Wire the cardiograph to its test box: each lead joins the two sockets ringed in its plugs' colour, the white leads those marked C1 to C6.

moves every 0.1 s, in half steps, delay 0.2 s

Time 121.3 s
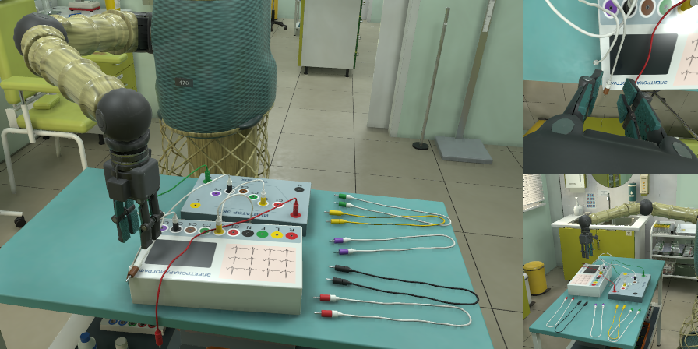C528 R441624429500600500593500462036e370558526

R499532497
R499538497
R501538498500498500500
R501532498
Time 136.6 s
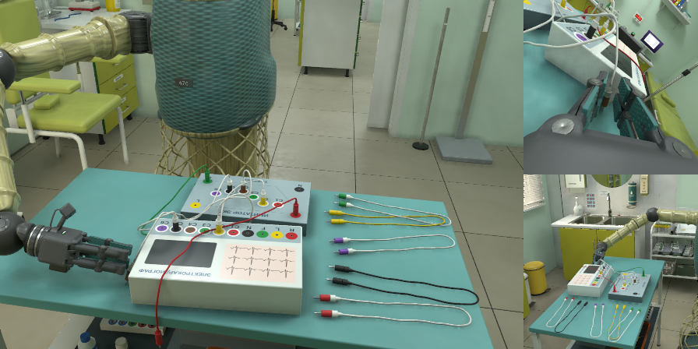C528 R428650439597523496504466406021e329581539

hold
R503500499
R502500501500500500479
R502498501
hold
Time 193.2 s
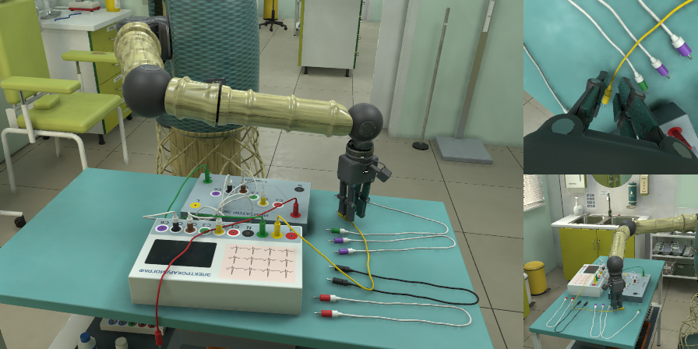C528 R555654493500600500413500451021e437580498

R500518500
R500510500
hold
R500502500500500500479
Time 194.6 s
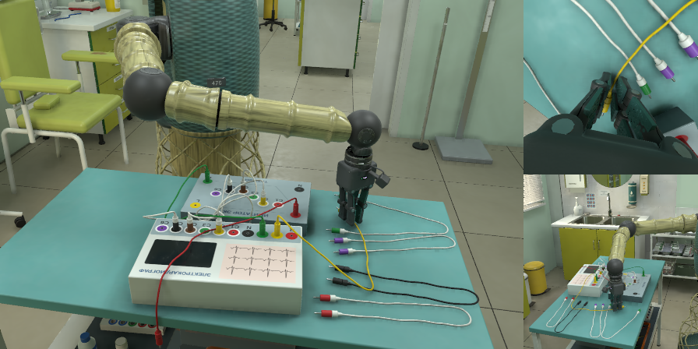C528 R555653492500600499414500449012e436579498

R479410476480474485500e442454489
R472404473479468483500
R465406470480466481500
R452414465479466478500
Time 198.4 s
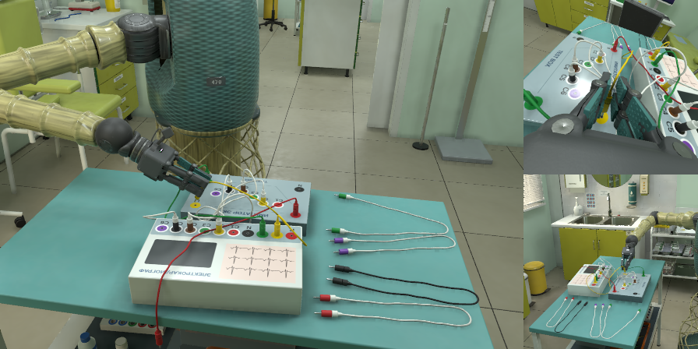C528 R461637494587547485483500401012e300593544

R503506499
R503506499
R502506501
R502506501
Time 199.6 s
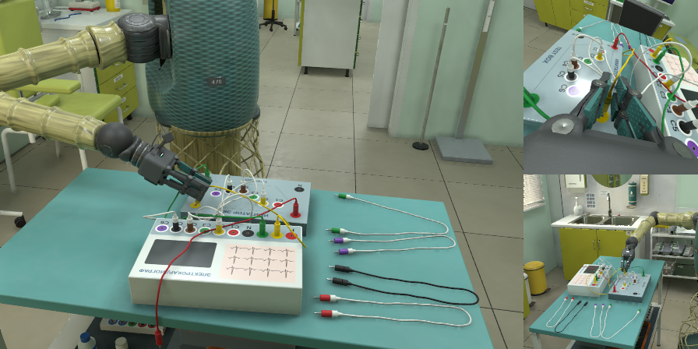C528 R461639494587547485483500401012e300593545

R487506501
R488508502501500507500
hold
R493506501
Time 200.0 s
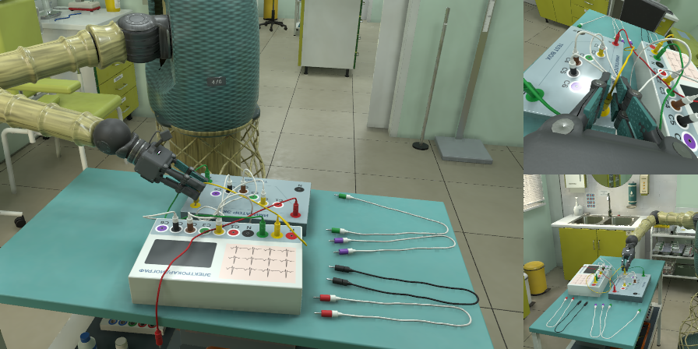C528 R459639495585550485483500401012e299592546

R496504500500500504500
hold
R496502500
hold
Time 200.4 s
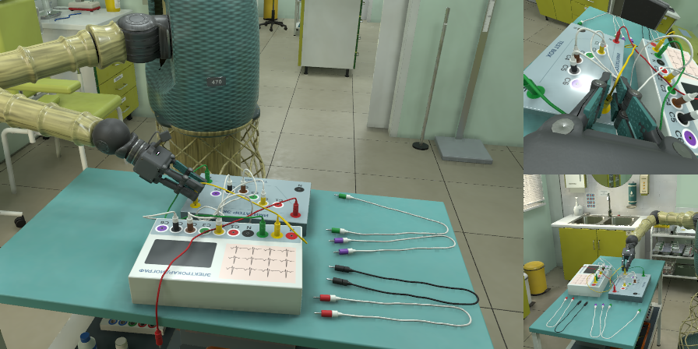C528 R458639495584552485483500401012e299592546

hold
R498506499
R502510501
R502512501
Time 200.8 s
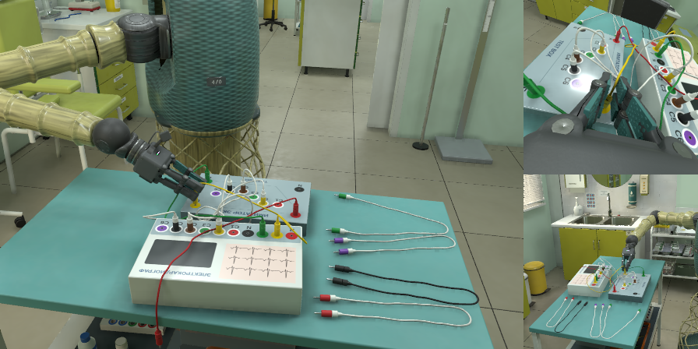C528 R458639495584552485483500401012e299592545

R503516499
R503518499
R504520500
R504518500
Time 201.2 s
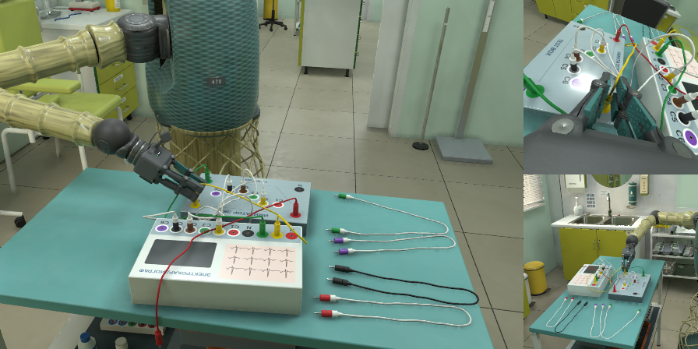C528 R458640495584552485483500401012e299592545

R504516500
hold
hold
R504508500
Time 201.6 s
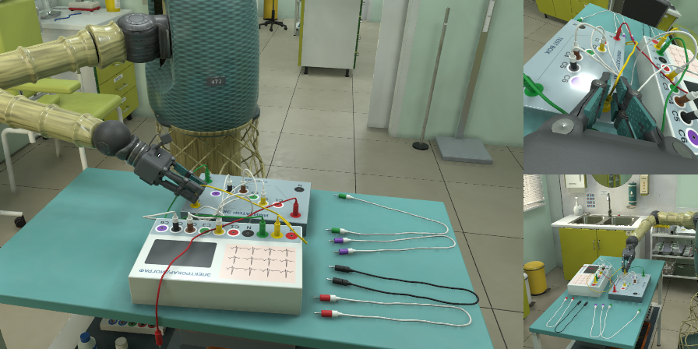C528 R458641495584552485483500402012e299592545

R502502501
R502498501
hold
hold
R502500501500500500510
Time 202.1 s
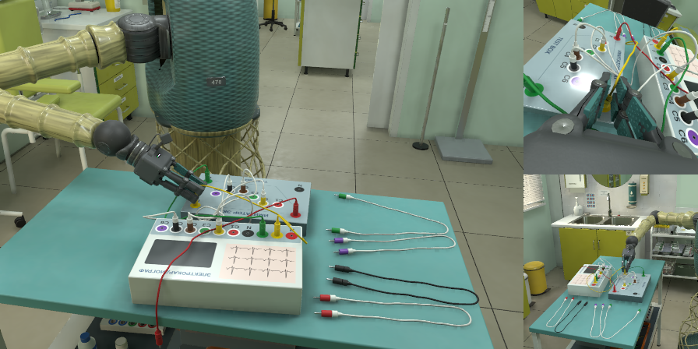C528 R458641495584553485483500401012e299592545

R502500501500500500507
hold
hold
hold
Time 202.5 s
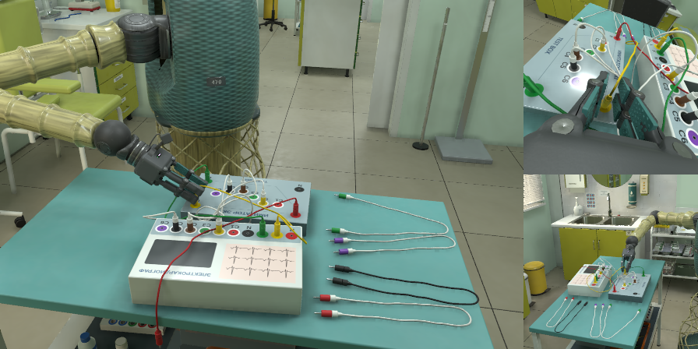C528 R458641495584553485483500401019e299592545

R493490501
R483478504
R474464506
R472454506501500503500
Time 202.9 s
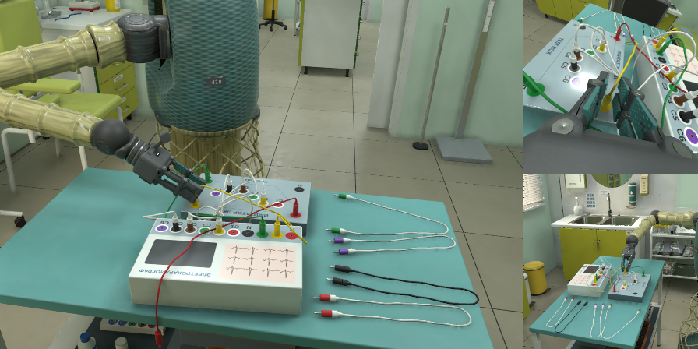C528 R456638495584553485483500401019e298591547

R486444507501500507500e488482513
R505442509502502512525e503484493
R531458508503502514500
R554476511502502516500
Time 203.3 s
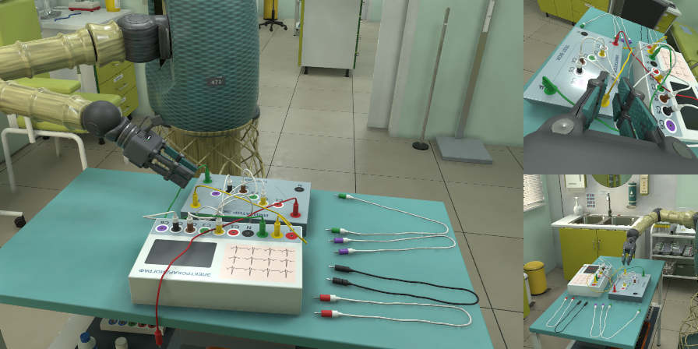C528 R454626497580558485482500402033e295587549

R576492516503504519500
R589500519504504521500e590498403
R599504523505504524500e603496395
R603506523505504524500e619488395
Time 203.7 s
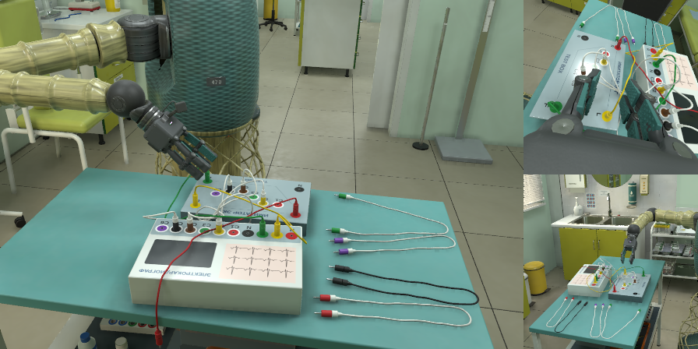C528 R468625500572568485480500402044e309585533

R603504523504504523500e629482402
R604504525504504523500e641478409
R603504523505506524500e644474418
R603504523505504524500e648472429
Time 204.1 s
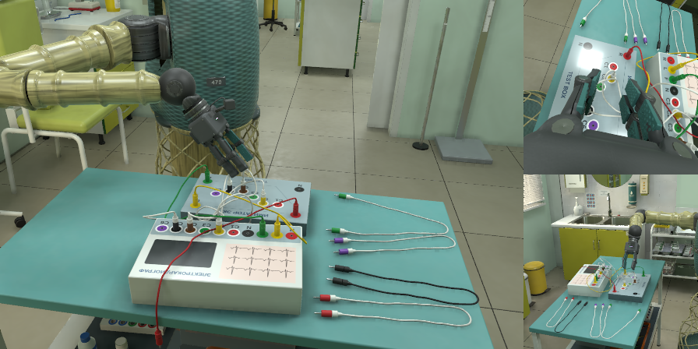C528 R490626505559580486477500403044e337582511

R604504525505504524500
R604502525505504524500e654472451
R602502525505504524500e653472463
R603504523506504522500e655474475
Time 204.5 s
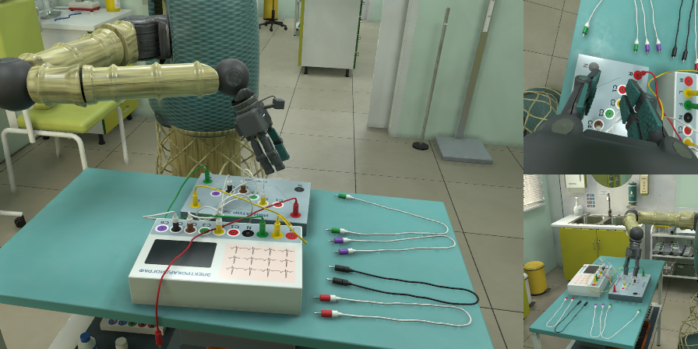C528 R513627510543590488473500404044e370576498

R603506523506504522500e653476485
R603510523505506524500e656478495
R600522524507506525500e652490504
R597532522508504523500e640496512
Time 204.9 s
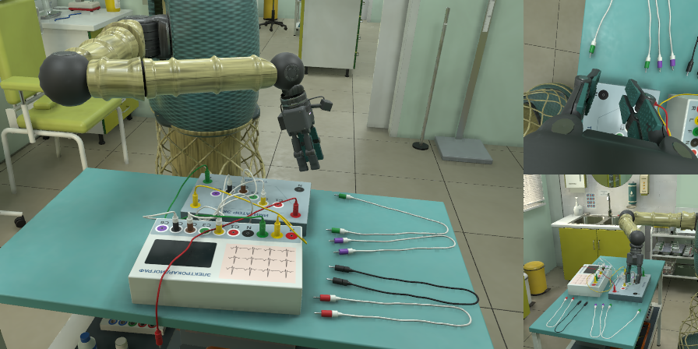C528 R536628514526596492470500405044e404570494

R589544521506504522500e629508518
R577548517506504522500e616518522
R563548515506504518500
R547542511504502512500
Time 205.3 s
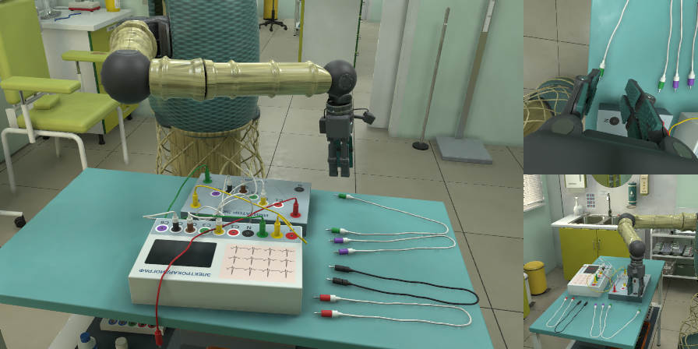C528 R555637519508600498467500406044e433572498

R529532508501502507500
R519520506500502504500
R509510504501500503500
hold
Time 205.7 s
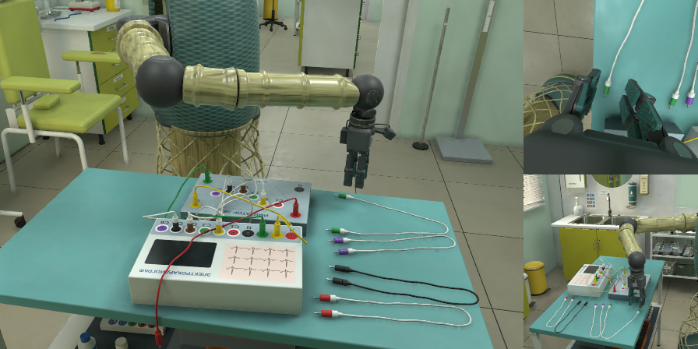C528 R563644521500600500465500406044e445575501

hold
hold
hold
hold
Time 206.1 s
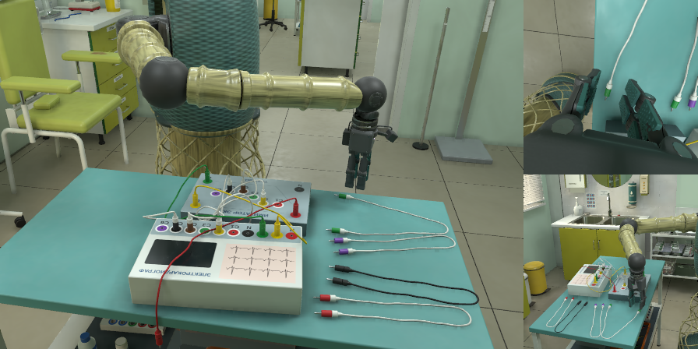C528 R563645521500600500466500406044e445575501

R500512500500498500478
R499526497500496500500
R499536497500496500500
R499538497500496500500
R500536500500496500500
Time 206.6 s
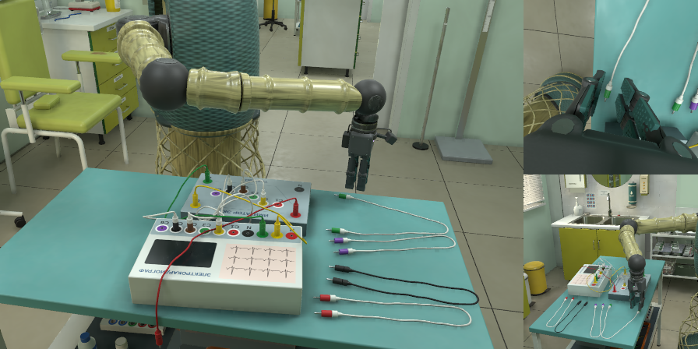C528 R563650520500600500468500405022e445578501

R500534500
R499528502
R499522502
R502512501
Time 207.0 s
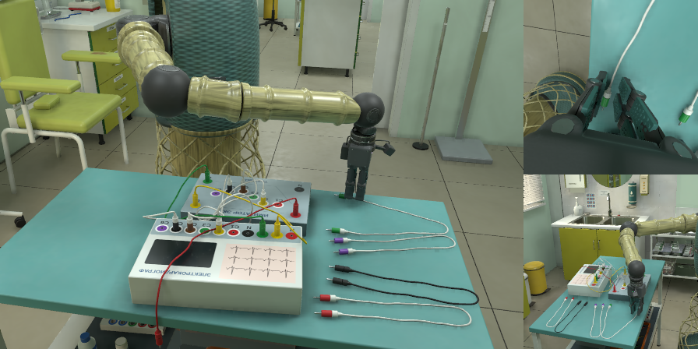C528 R563657520500600501469500405022e446581501

hold
R502504501500500500478
hold
hold
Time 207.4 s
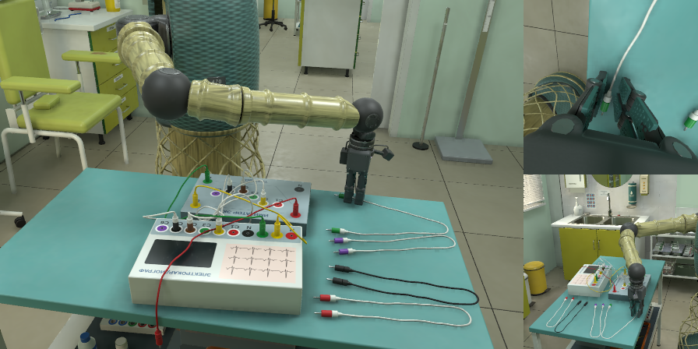C528 R563658520500600500469500405022e446582501

R500502500
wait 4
R500490500
R500476500498502499500
R496458498498508495500e486484492
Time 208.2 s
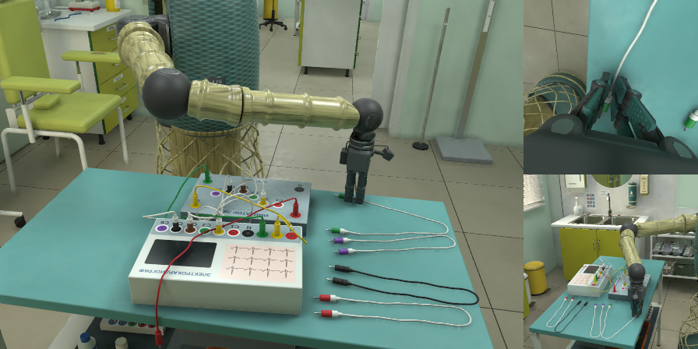C528 R563658520500600500469500405012e446582501

R490448498497516490500e470482488
R484446496493528484500e454474485
R480446496491538481500e448468485
R476440495488546478500e445462486
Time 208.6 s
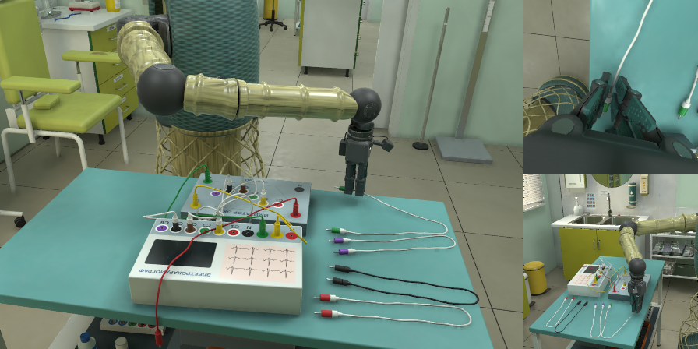C528 R561649520505600498461500408012e440577499

R473436493484550476500e451460488
R469438492481550479500
R465446490478552480500
R456458491475554481500
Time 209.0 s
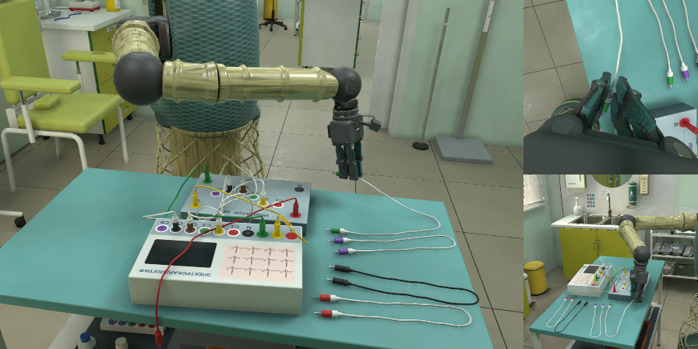C528 R555634518520596480428500430012e429568497

R446466489474554485500
R437480489472552489500
R432490487471554490500e494476504
R429496488470554494500e505484504
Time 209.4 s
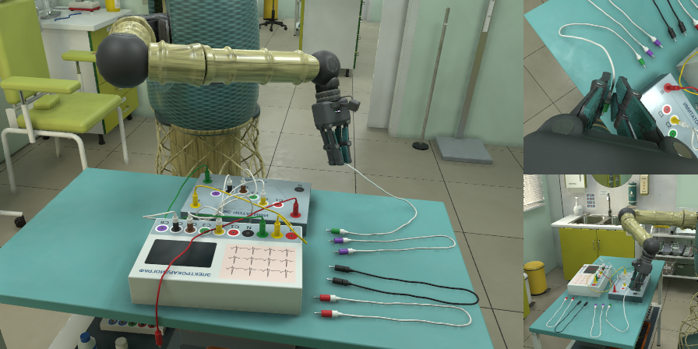C528 R546627516519588457409500459012e424559497

R427498489471554497500e515480506
R427496489470554500500e535430521
R424498490468554504500e552390536
R424496490469554507500e566376551
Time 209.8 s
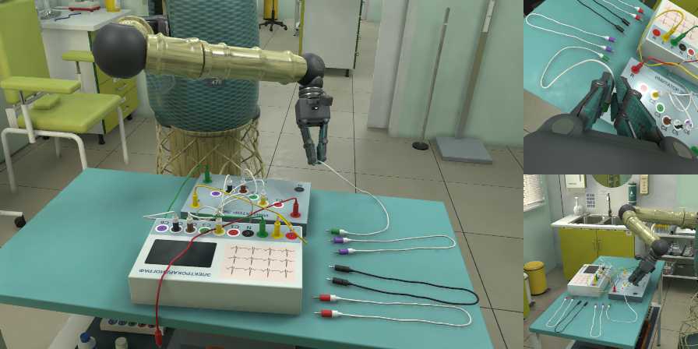C528 R530626514502576435400501498012e426551499

R427496489472552510500e573384558
R431498489476548512500e573402560
R437502491480542511500e565422557
R440514488485532509500e554436552
